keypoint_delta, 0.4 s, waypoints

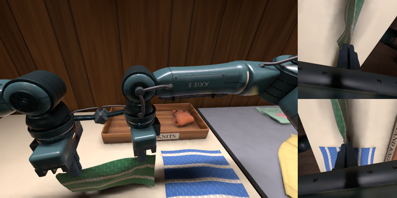R -20 292 217, 0 100 -1, -23 1 97, 2. L -179 291 177, 0 100 -1, 23 -1 -97, 3. Base. Camera 1211, 0 47 88, 100 0 0

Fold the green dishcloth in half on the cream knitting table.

R509507519505500508492499492 L544505448513500501488500497 B500500500
